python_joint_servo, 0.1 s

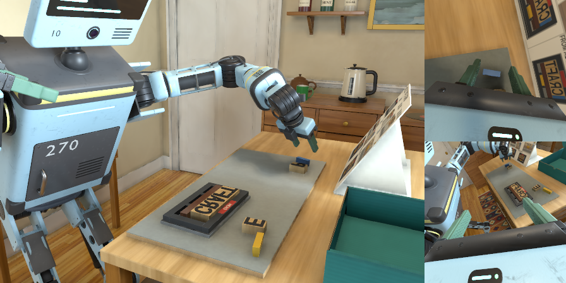R joints 95 56 -16 107 -47 88 -22, 415 -236 330, -1 91 -41, 100 -3 -9, 110. L joints 144 58 -121 91 -114 95 113, 555 532 79, 7 63 -78, 99 -13 -1, 60. Torso joints 356. Base. Camera 1055 -506 426, -62 72 -29, 76 66 1
right.servo_j([1.650, 0.985, -0.280, 1.873, -0.813, 1.540, -0.380])
right.gripper.move(0.110)
left.servo_j([2.510, 1.017, -2.103, 1.592, -1.988, 1.662, 1.970])
left.gripper.move(0.060)
torso.move(0.356)
base.move(0.000, 0.000, 0.000)

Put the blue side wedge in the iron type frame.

left.servo_j([2.504, 1.017, -2.102, 1.596, -1.990, 1.659, 1.982])
